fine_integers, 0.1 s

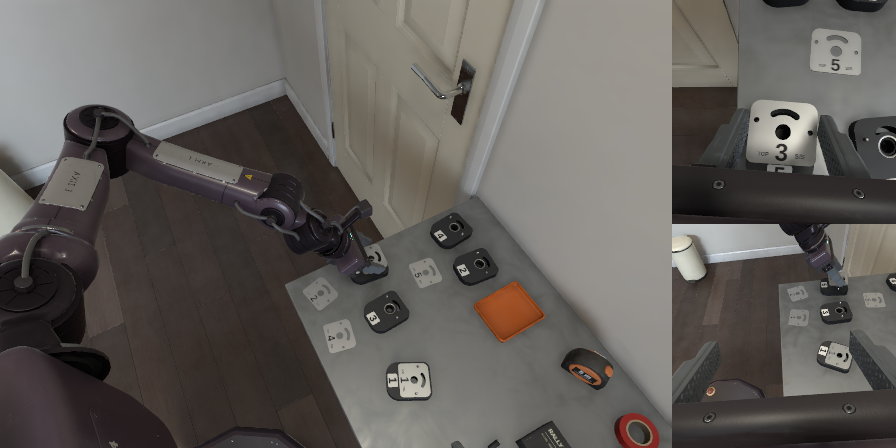R 378 -94 289, -1 87 -50, 100 0 -2, 110. L 537 291 53, 58 -6 -81, -10 -100 0, 59. Camera 313 -88 865, 20 50 -84, 90 -44 -5
37778,-9358,28900,-15871,-15719,-9010,11000,53738,29143,5311,29566,-1438,9580,5872

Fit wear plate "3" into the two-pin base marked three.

37774,-9357,28906,-15868,-15722,-9024,11000,53719,28909,5307,29566,-1450,9595,4472
